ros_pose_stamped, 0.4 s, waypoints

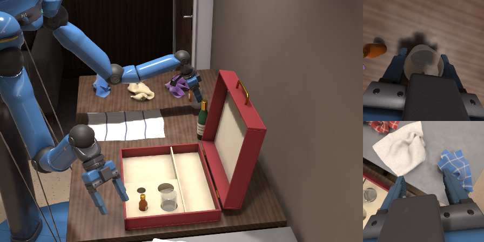R 517 -521 226, 48 -34 -81, -57 -82 0, 70. L 667 437 86, 35 13 -93, 35 -94 0, 61. Base. Camera 853 -1522 1172, -11 84 -53, 99 14 1
right_pose: {position: {x: 0.5173, y: -0.5215, z: 0.2258}, orientation: {x: 0.907, y: -0.285, z: 0.295, w: 0.092}}
right_gripper: {position: 0.0701}
left_pose: {position: {x: 0.6672, y: 0.4366, z: 0.0863}, orientation: {x: -0.966, y: -0.175, z: -0.186, w: 0.035}}
left_gripper: {position: 0.0608}
base: {forward: 0.0000, left: 0.0000, turn_left: 0.000}

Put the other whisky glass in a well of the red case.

right_pose: {position: {x: 0.5163, y: -0.5223, z: 0.2265}, orientation: {x: 0.907, y: -0.286, z: 0.295, w: 0.092}}
left_pose: {position: {x: 0.6314, y: 0.3693, z: 0.1257}, orientation: {x: -0.973, y: -0.131, z: -0.190, w: 0.027}}
left_gripper: {position: 0.0562}
base: {forward: -0.0002, left: 0.0000, turn_left: 0.000}
